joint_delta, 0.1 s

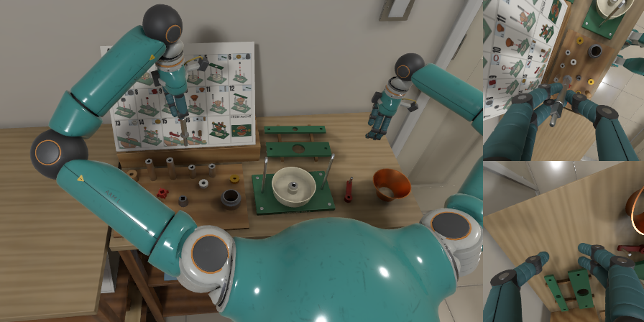R joints 105 79 -66 91 101 -89 -127, 562 -293 100, 3 11 -99, -96 27 0, 44, tips 0 -31 145, 12 30 147, -12 30 146. L joints 131 86 -62 102 -66 112 -108, 455 282 306, 10 -2 -100, -94 -33 -9, 0, tips 0 9 145, 12 -9 147, -12 -1 144. Torso joints 370. Base. Camera -191 207 890, 63 -8 -77, -9 -100 2

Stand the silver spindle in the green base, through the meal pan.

R501501501500500499500501t500500500i500500500m500500500 L577448443504540477479501t500492496i500511496m500501500 T499 B500500500
